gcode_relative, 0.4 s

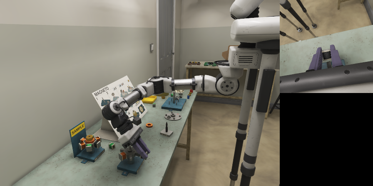R 533 400 80, -64 0 -77, 1 100 0, 21. Base. Camera 295 989 551, 37 -87 -31, -92 -38 -4

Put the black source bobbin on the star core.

G91 G1 X7.0 Y-0.1 Z-0.5 A0.0 B0.0 C0.0 S0.6
